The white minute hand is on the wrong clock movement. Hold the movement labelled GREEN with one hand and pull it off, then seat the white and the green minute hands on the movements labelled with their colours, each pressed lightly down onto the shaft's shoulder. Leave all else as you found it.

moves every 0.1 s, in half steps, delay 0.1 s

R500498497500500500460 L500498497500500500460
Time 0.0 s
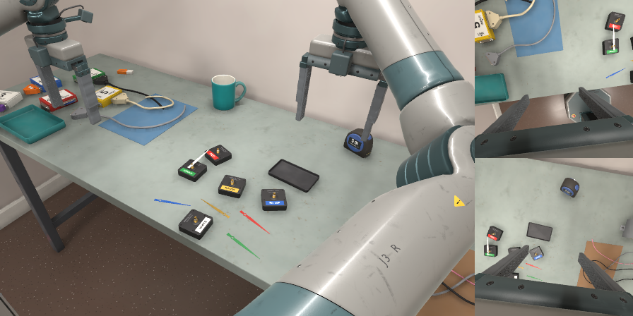C538 R552594395500600500585500447128e564561318 L408603422500600500585500447128e332572413

R490502500500500500460 L510502493503500498460
R475508504500500500460e495488504 L524508489506500495460e504490502
R447518510500500500460e492478506 L550518483516500491481e507476500
R419528515500500500460e484466512 L577530473525500486500e520478510
R396538521501500502471e476464521 L598538464533500480500e538498521
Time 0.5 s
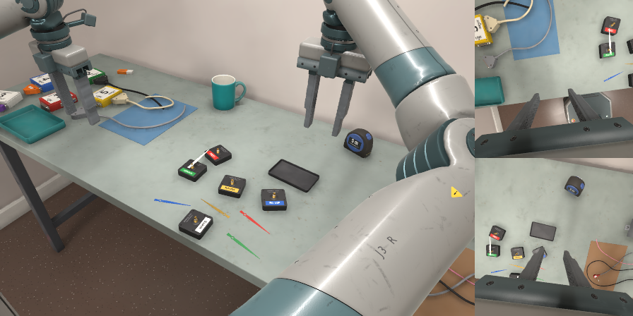C538 R546596396500600500585499447040e564559318 L413605420504600506585500447073e332570413

R384544525e467474532 L612544459536500478500e562516529
R379546525e459496546 L617546460536500475500
R378546527501498502500e452512553 L619546459536500475500
R378548527 L618544457536500475500
R378546527 L619544456536500475500e630542527
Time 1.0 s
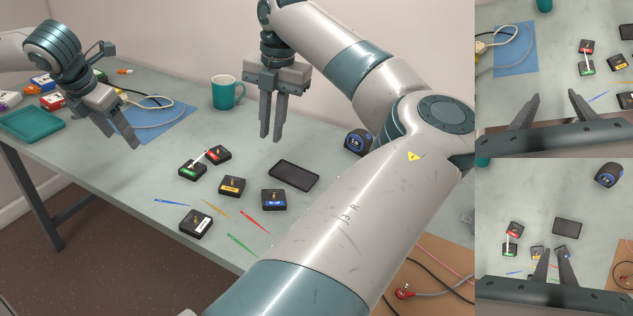C538 R519606403500600500585500447020e556555326 L438616411519592533585501448073e346572418

R378546527 L618542457538500477500e638530524
R376546525 L615540457538500477500e643516518
R378544527 L602538466532500479500e632510506
R379544525 L584538479525500484500e603522501
R392546523 L558532494516500488500
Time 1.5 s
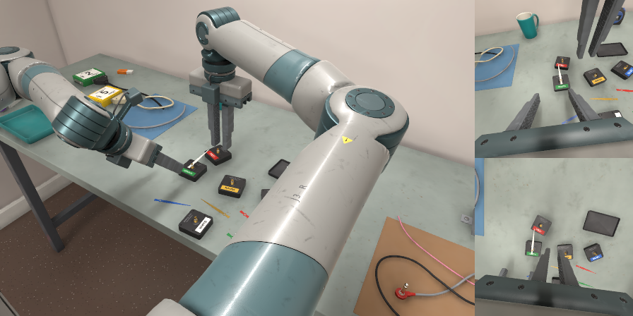C538 R492617410500600500585500448020e542560340 L464626403534575557586500449073e378578423

R410544520 L532524503
R441538512 L514514505
R468530504
R490518500
hold
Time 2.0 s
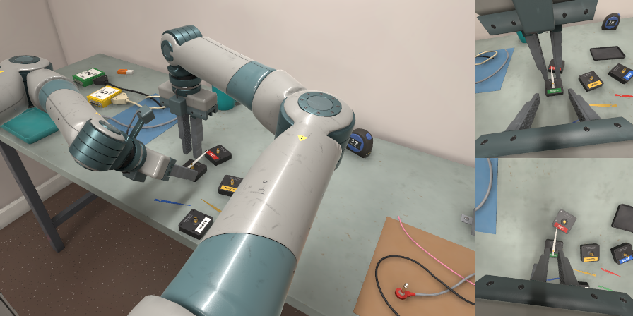C538 R476626414500600500585500448020e529565348 L469630403537571560586500449073e386582422

R500500497
hold
hold
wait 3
R501496494 L502496496
hold
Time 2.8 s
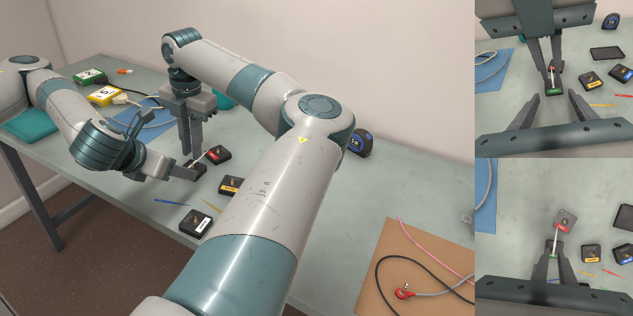C538 R476627414500600500585500448020e529566348 L470630403537571560586500448073e386582422

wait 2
L500498497
R500500497 L502502499
R500502497 L505506504
R500508497500498500500 L508514511501500502500
R500512497 L513520518
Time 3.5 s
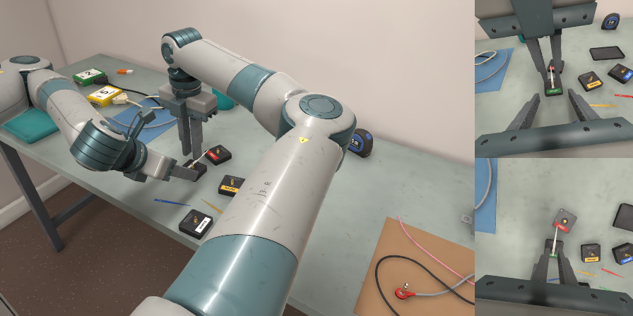C538 R476627413500600500585500448020e530566347 L470631404537571560586500448073e386583422

R500514497 L516524521
R500516497 L516524521
R500516497 L512520516502502499500
R500516497 L507514510502502499494
R500514497 L505506504
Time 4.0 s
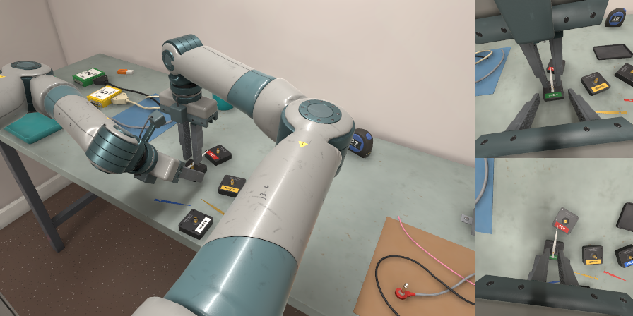C538 R476631413500600500586500448020e530568347 L473636408536571561586500448073e385586422

R500514497
R502512499 L502498499500500500494
R502508499
L499498498500500500494
hold
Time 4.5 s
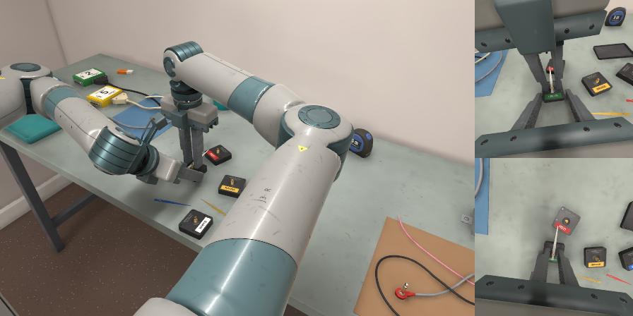C538 R476634413500600500586500448020e530571347 L474637409537571561585500448061e384587422

R500498497500500500494 L500496497500500500494
hold
L500498497501500502494
R500498497500500500495 L500498497
hold
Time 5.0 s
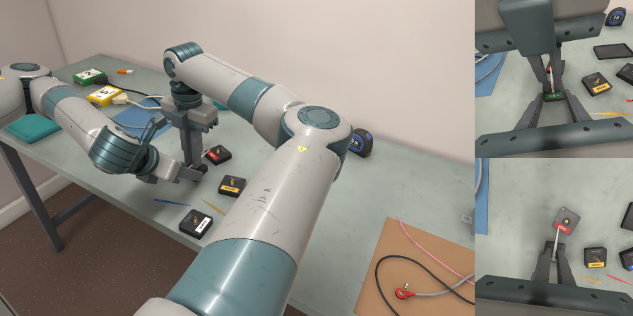C538 R476634413500600500586500448014e530571348 L474637409537571560585500448055e384587422

R500498497500500500497
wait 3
R500498497500500500497
hold
hold
R499496498
R499492498
R499482498
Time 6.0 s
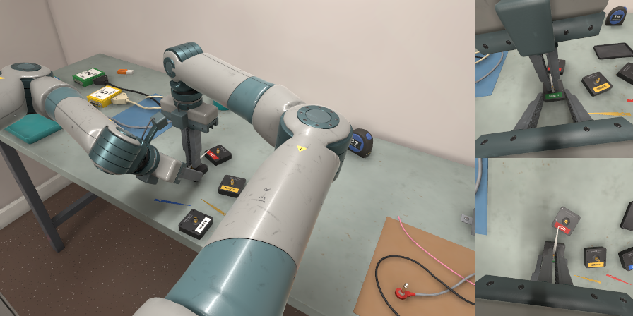C538 R476634413500600499586500448006e530571348 L474637409536571561585501448055e384586422

R499474496
R500472497
R500474497
R500482497e499486498
R500490497 Le498496501
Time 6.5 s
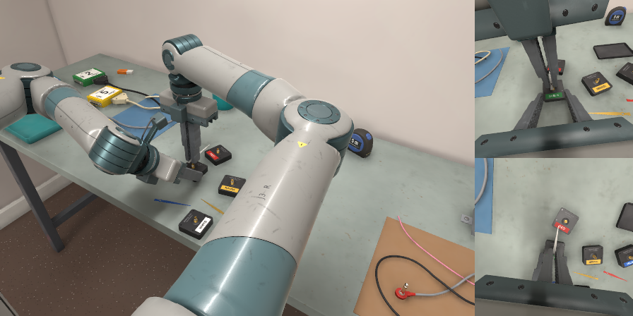C538 R476630413500600500586500448006e529568348 L474637409537571561585501448055e384586422

hold
hold
hold
hold
hold
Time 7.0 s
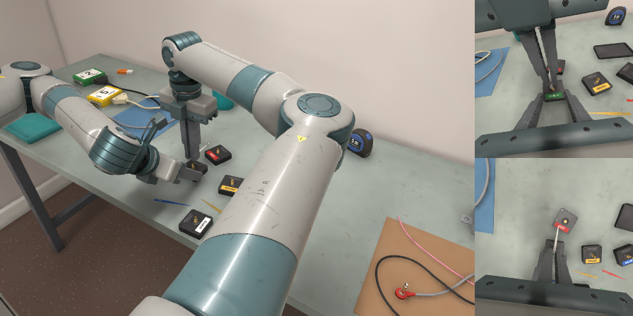C538 R476629413500600499586500448006e529566348 L474637409537571561585501448055e384586422

L500498497500500500521
hold
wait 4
L498494494
L493490488
R506496495 L488480477
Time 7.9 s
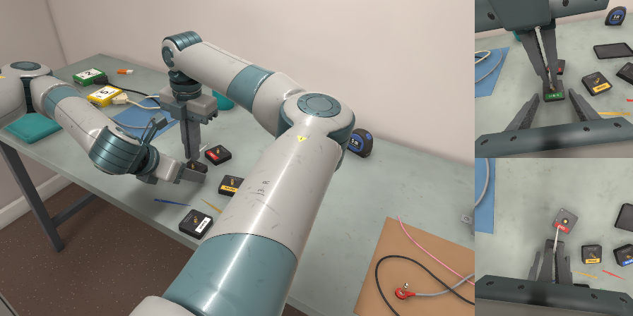C538 R476629413500600499586500448006e529566348 L473637409537571561585501448076e384586422

R518496494502498499500 L480470463
R535494486 L468458464500496500500e507478502
R553494478500496500500 L454450479500492500500e494446505
R558494461 L443442510500486500500e466408508
R552494439500496500500 L430438543501480502500
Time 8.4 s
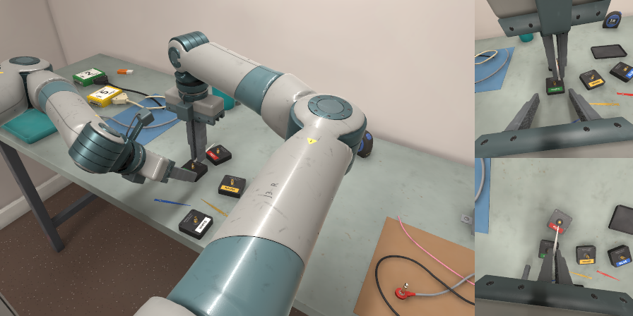C538 R481628412500600500586500450006e534565345 L468630403536571561586500449076e385581423

R532494416500496500500 L420434563500476500500e409412498
R509496396 L416434568500476500500e401428491
R490498383500498500500 L428440561498484501500e399448488
R479498376500498500500 L452452546495496504500e410468487
R476502378498498501500 L476472528491512504500
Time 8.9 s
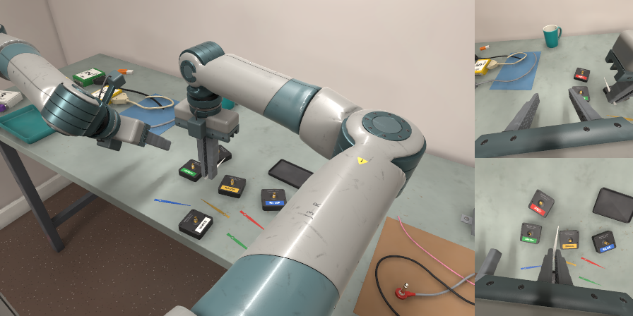C538 R487628393500600501588500452006e549566335 L451616416526571566593500463076e366563422

R480506390 L500486513488528507500
R484510412498498501500 L511494502486538508500e434510485
R488514437 L518498497486542508500e442512486
R491514462 L518500494486542508500
R496512481 L518500494487542510500
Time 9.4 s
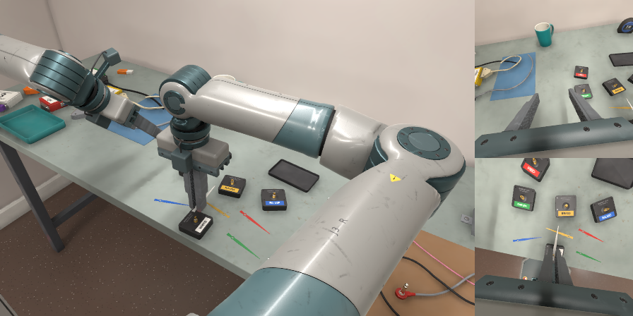C538 R483629371500600502588501453006e556567328 L449613420534578553584501445076e350562419

R500508493 L518498494488542511500
L516498495488542511500
L515498494490542510500
L515498494491542512500
L514498495492542513500
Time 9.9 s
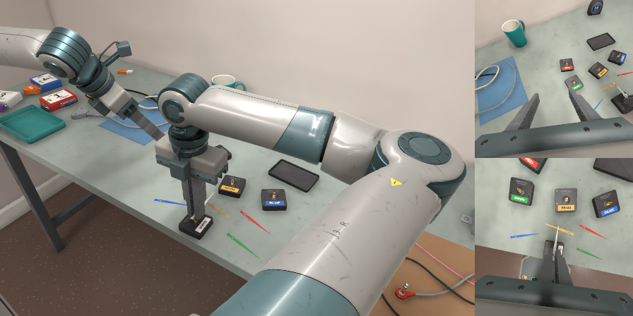C538 R482631369500600501588500453006e557568328 L453613419541585532561501421076e344561417

L514498495491544514500
L512498496492544516500
L512498496494542515500e528488507
L511498494496542515500
L511496494496542515500
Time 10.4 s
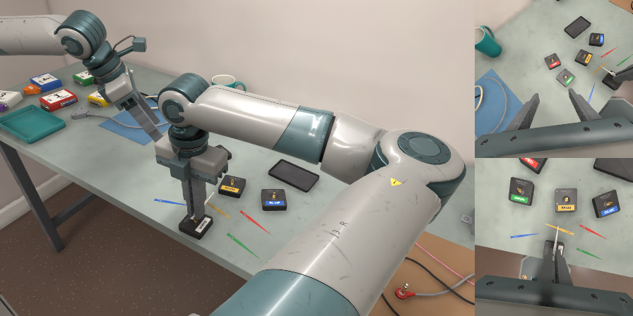C538 R482632369500600501588500453006e557568328 L456614419538592512531500405076e346560418

L509498496498542517500
L510498497499542516500
L509498498500542517500
L509498498502542516500
L509496498503542518500
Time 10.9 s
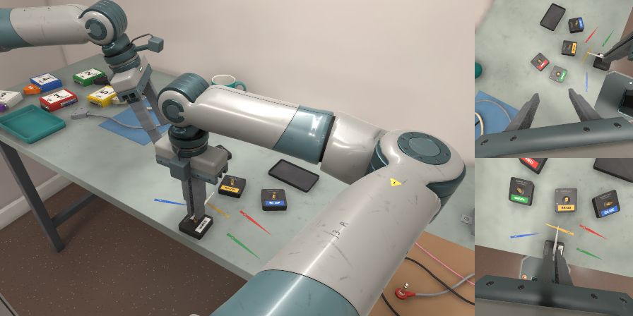C538 R482631369500600501588500453006e557568328 L458613418528596499497500400076e355558420

L509496498503542518500
L510496500505542516500
L508498501506542515500
L507498502506542515500e551486504
L507496502506542515500
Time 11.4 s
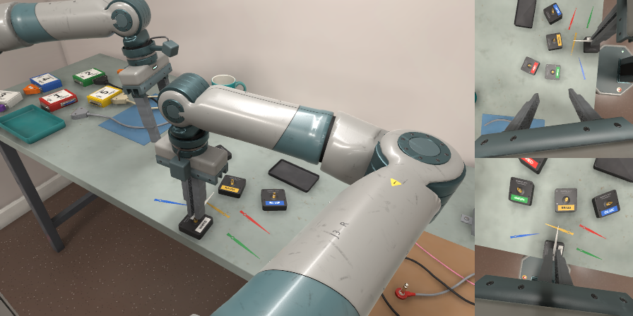C538 R482631369500600501588500453006e556568328 L460613419515599495464500407076e366557422

L510496503509542516500e547472500
L511496504510540513500e546474498
L508496504508534511500e539482498
L505496504506524508500
R499498498 L503498500506514505500
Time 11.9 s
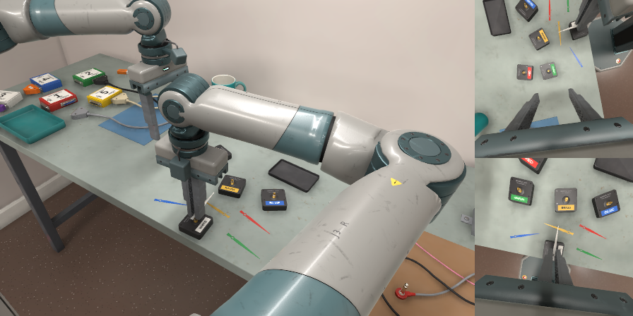C538 R482632369500600501588500453006e556568328 L462613420502600498437500423076e376551421

L502498499504508502500
L500498497
hold
hold
R499502498
R499504498497500500500
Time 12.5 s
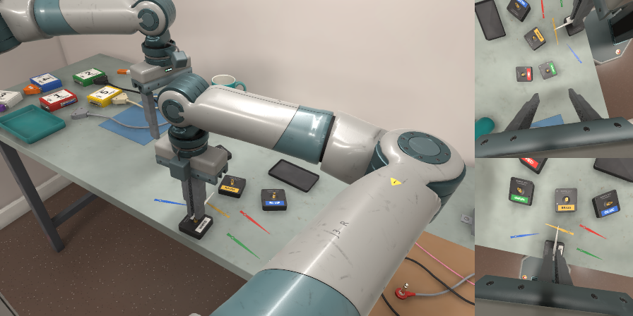C538 R482631369500600501588500453006e556568328 L463613421500600500431500427076e378551421

R498506497
R499506498
R499504498
hold
R500500497
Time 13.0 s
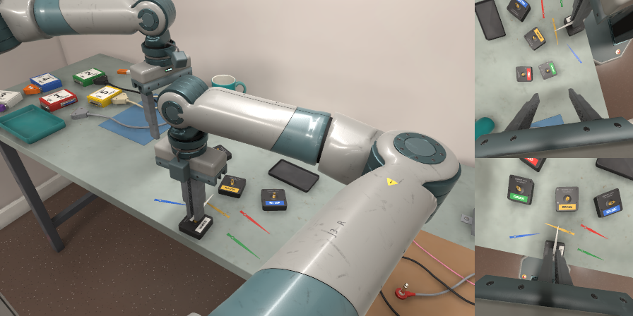C538 R482633369500600499588499453006e556569328 L463613420500600500431500427076e378551421

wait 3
R502500499
R502502499
hold
R500504497
R499504498
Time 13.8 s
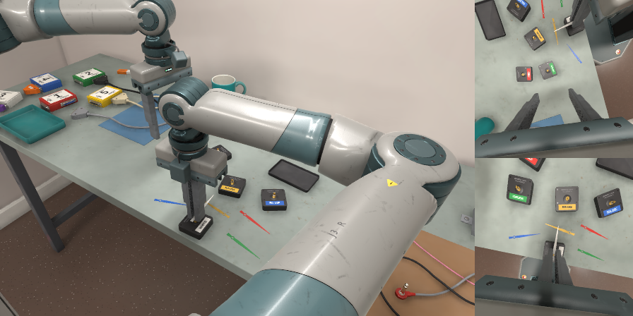C538 R482634369500600499588500453006e556570328 L463613420500600500431500427076e378551421

R499504498
R499504498
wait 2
R500500497
R500498497
R500494497
hold
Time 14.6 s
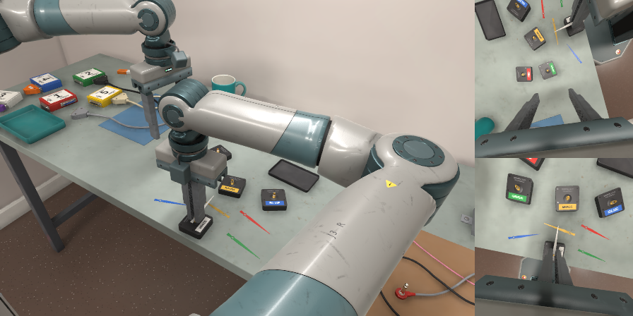C538 R482634369500600499588499453006e556570328 L463613420500600500431500427076e378551421

R500494497
hold
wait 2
R499500498
hold
R499504498
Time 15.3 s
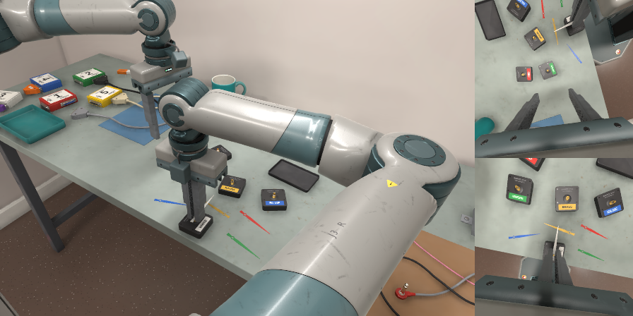C538 R482634369500600499588500453006e556570328 L463613420500600500431500427076e378551421

R500504497500500500513
hold
hold
hold
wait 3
R499490498
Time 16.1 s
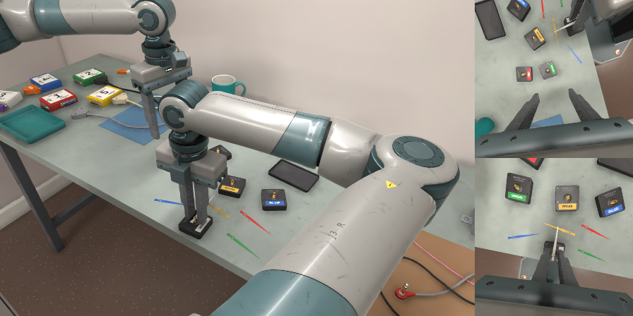C538 R482635369500600499588499453019e556570328 L463613420500600500431500427076e378551421

R500482497
R508468494501502502500
R520458490500506500500 L501498494500500500494
R547456480500512500500 L509500486
R572462469500520500500 L522504469500500500494
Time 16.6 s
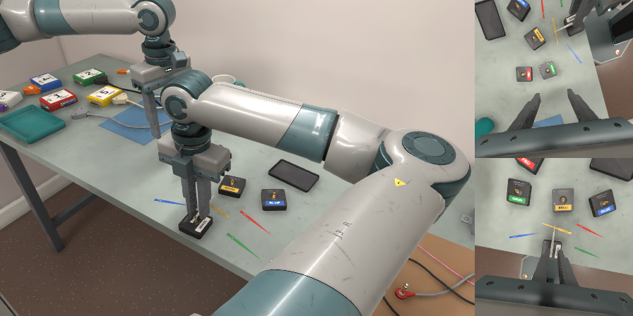C538 R484629368500600499587500451019e557568327 L463613420500600500431500427070e378551421

R597470460500526500500 L541508444
R612474453500530500500 L559512421500500500494
R617476450500530500500 L569516406
R617476450500532500500 L575518397500500500494e593500491
R616476451500532500500 L575518394e601496485
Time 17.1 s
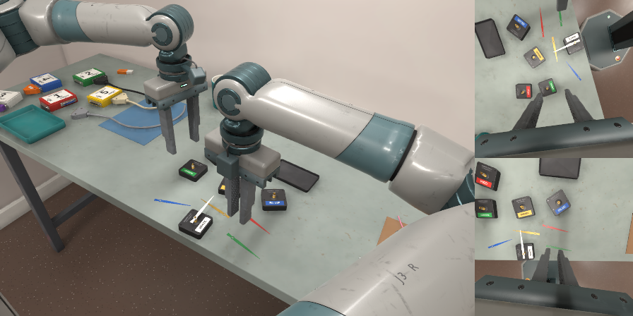C538 R507623359499600500575500434019e571564308 L474616405500600500431500427051e388551421

R616476451499532498500 L575518394500500500494e603498481
R616476451499532498500 L575520394e600504477
R617476453499532498500 L577520395499500498494e606506471
R617476453500532497500 L575520396
R614476452500532497500 L575518397499500498494
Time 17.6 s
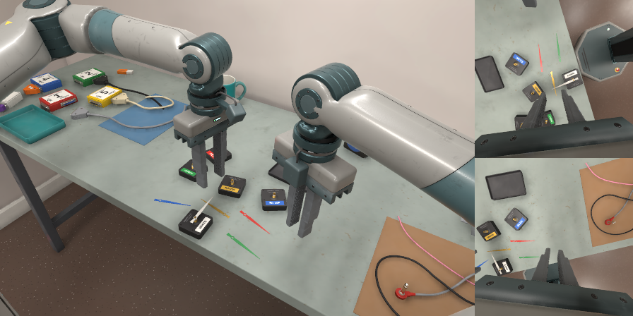C538 R534618348499600500556500417019e583563282 L491621381500600500431500427040e411551416

R610478453499530498500 L574520395
R602478456500528500500 L575518397500500500494
R580482467500522500500 L575518397e606510441
R555488476500516497500 L572520399499500498494e598506437
R529492488 L563524410e584514442
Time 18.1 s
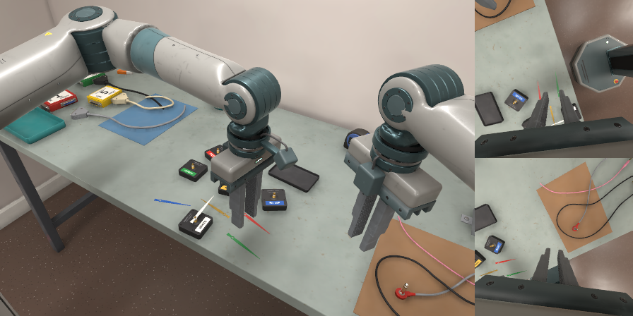C538 R557613338499600500537501407019e587563261 L509625358499600500431499427021e436553405

L550528427500500497494
L532526453
L515522474500500497494
R496498498500500500500 L504512489
hold
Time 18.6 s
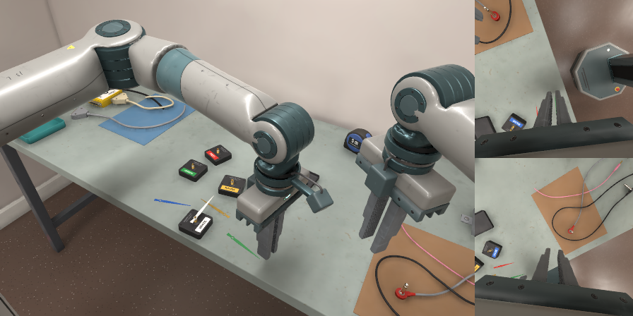C538 R560613337500600500535500406019e587563259 L518631345500600500431500427009e450556395

hold
R497498500
hold
L497498500500500500503
L497498500500500500503
R496498501 L496498501500500500496
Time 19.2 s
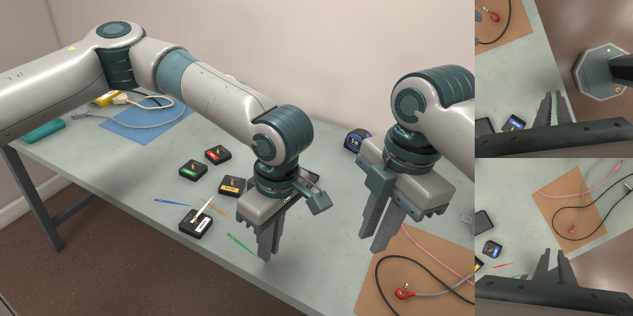C538 R560613337500600500535500406019e587563259 L518632345500600500431500427012e450556395

R494498502 L494498502
hold
hold
hold
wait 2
L498506501
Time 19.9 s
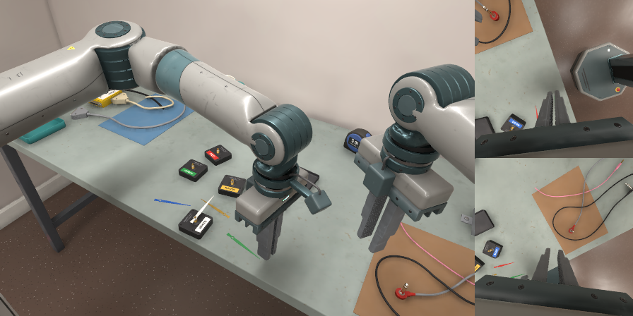C538 R559613337500600500535500406019e587563259 L518632345500600500431500427006e449556395

L498516501
L498528501
L498534501
L498534501
L497528500
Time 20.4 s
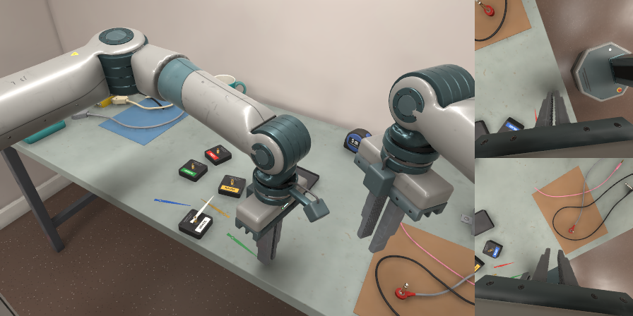C538 R559613337500600500535500406019e587563259 L518637345500600500431500427006e450559395

L497520500
L497512500
L497506500
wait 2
L496502501
L492502503501500502500
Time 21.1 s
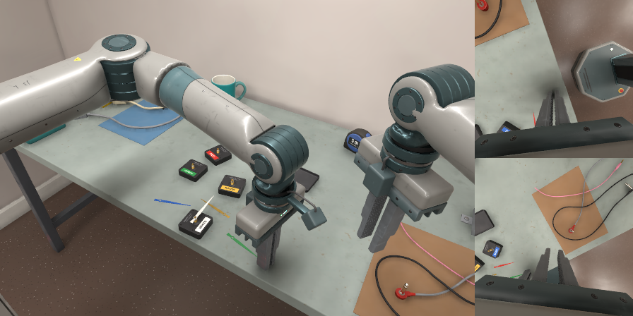C538 R559613337500600500535500406019e587563259 L518640345500600500431500427006e450562396

L489502508
L484502512
R496496501 L479502516
L478502517
L479502518
L479502518
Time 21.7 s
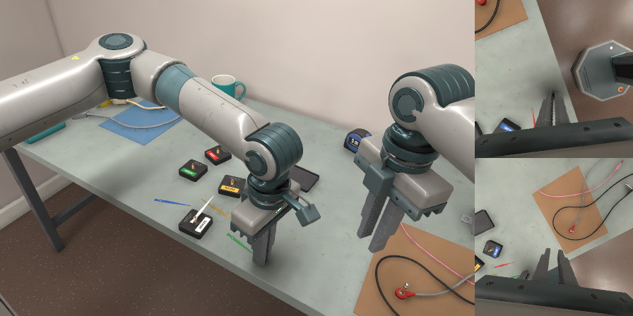C538 R559613337500600500535500406019e587563259 L515640347500600500431500427006e448562398

L479502518
L479502518e484496512
L477502520
L478502517
L479502516
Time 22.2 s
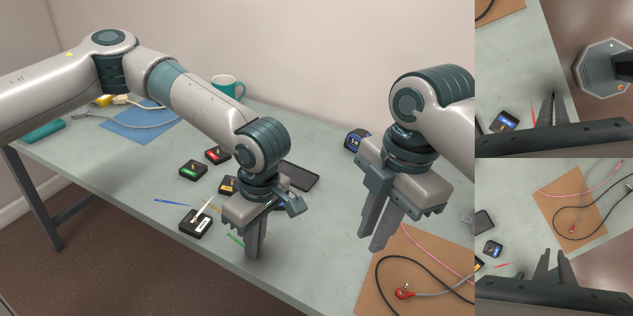C538 R559613337500600500535500406019e587563259 L512640351500600500431500427006e443561401

L479502518
L479502518501496502500
L481502514500492500500
L486502511501482502500
L489502508501474502500
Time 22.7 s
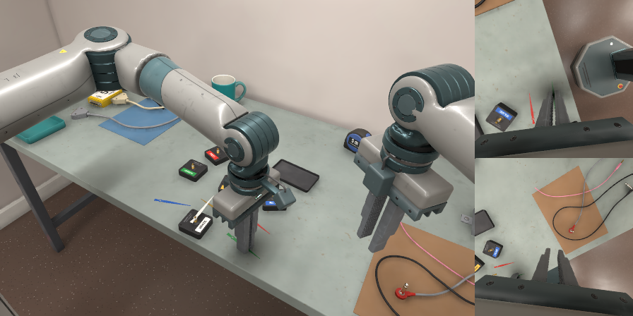C538 R559613338500600500535500406019e587563259 L508640355500600500433500426006e439561404

L492502506501464502500
L492502506500458500500
L495502506502454499500
L495502506502452499500e502498499
L495502504500452500500e503496498
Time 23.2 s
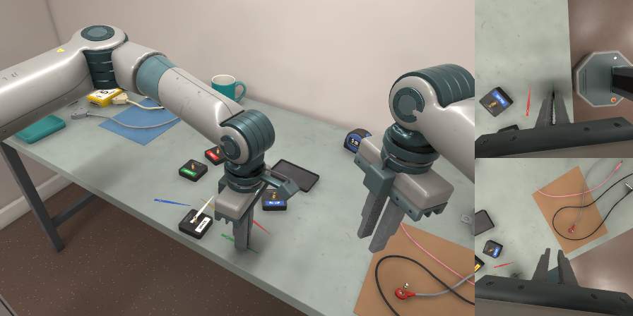C538 R559613337500600500535500406019e587563259 L507640356500600500456500410006e438561405

L494502502500454500500
L495502504500454500500
L496502505500454500500
L498502504500452500500
L494502502500452500500
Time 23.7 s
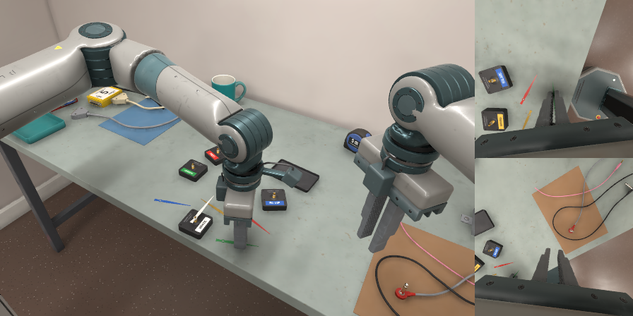C538 R559613337500600500535500406019e587563259 L506640357500600500491500400006e437560405

L493502500500452500500
L492502499500454500500e503496498
L492502496500454500500
L492502496500454500500
L495502496500454500500
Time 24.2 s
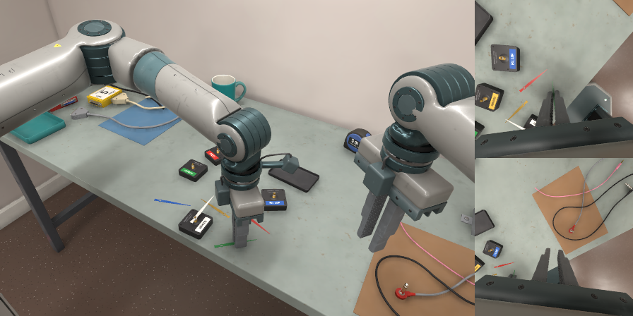C538 R559613338500600500535500406019e587563259 L505640358500600500527500404006e436559406

L496502495500452500500
L496502495500452500500
L496502495500454500500
L498502497500454500500e505498496
L498502497500454500500
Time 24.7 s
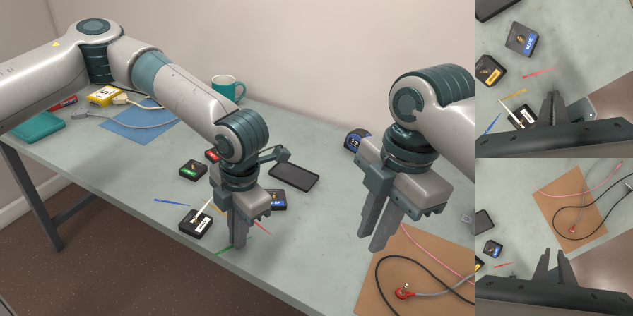C538 R559613337500600500535500406019e587563259 L504640357500600500560500420006e436558406

L496502498500456500500
L496502501500460500500
L496502501500468500500
L496502501500478500500
hold
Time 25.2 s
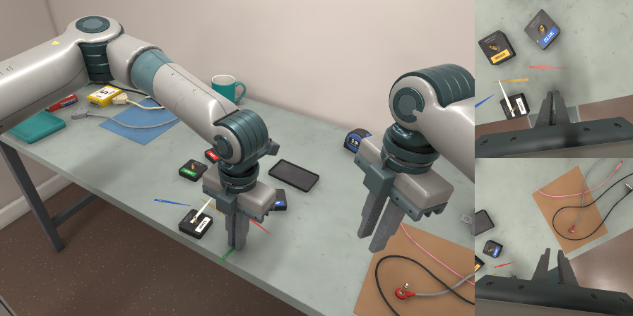C538 R559613337500600500535500406019e587563259 L504640356500600500583500444007e436557405

hold
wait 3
L496502498
L495502496
L492502493
L489502488
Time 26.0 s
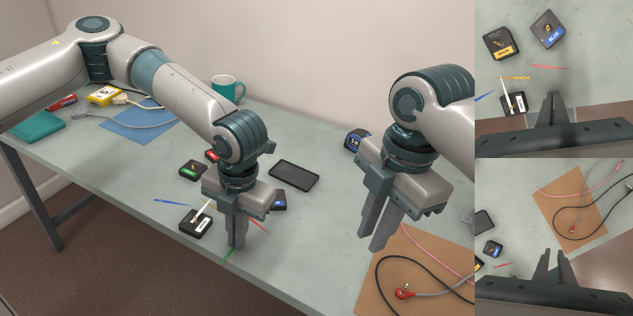C538 R559613338500600500535500406019e587563259 L504640356500600500585500448006e436557406

L488502484
L487502482e505498496
L491502484
L493502488
hold
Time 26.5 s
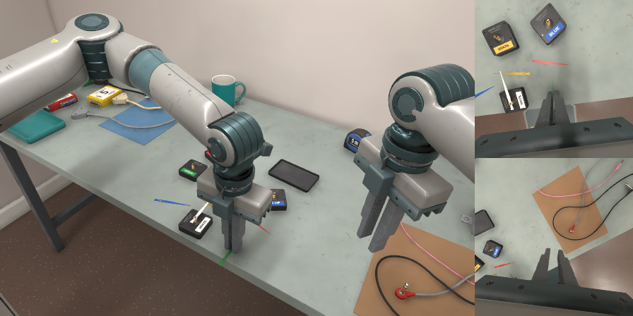C538 R559613337500600500535500406019e587563259 L502640354500600500585500448006e436556405

hold
hold
hold
L495502494
L494502492
L493502490
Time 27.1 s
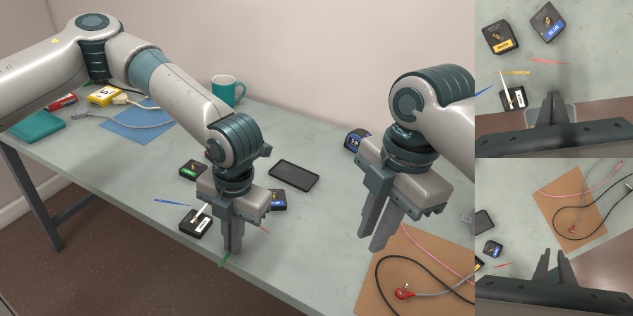C538 R559613337500600500535500406019e587563259 L502640354500600500585500448006e436556405

L492502489
L492502489
L493502490
hold
L494502492
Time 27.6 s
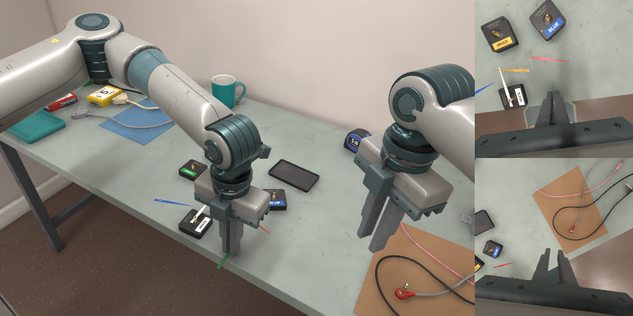C538 R559613338500600500535500406019e587563259 L501640353500600500585500448006e436556405

hold
hold
hold
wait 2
L498502497500500500510
hold
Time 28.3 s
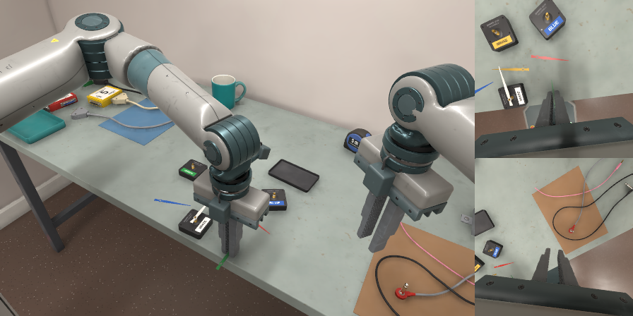C538 R559613337500600500535500406019e587563259 L501640352500600500585500448006e436556405

hold
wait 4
L499496496
L498490494
L491486482
L480484470
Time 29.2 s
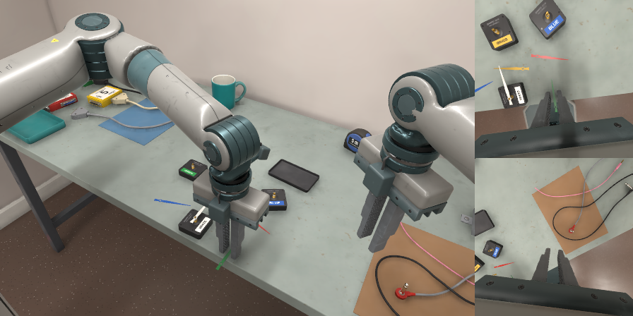C538 R559613337500600500535500406019e587563259 L500640352500600500586500448016e437556405

L472488459
L470494457
L479498468
L490500483
L495502494
